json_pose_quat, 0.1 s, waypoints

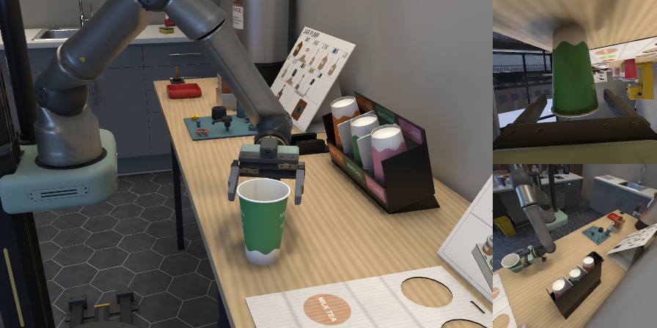R 401 -423 116, -35 -90 -26, 93 -37 0, 106. Camera 180 -1163 502, 23 89 -39, 97 -25 0
{"arm": {"position": [0.401, -0.423, 0.116], "rotation": [0.343, 0.656, 0.447, -0.503], "gripper": 0.106}}

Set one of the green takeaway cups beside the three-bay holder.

{"arm": {"position": [0.397, -0.432, 0.107], "rotation": [0.346, 0.652, 0.451, -0.501], "gripper": 0.105}}
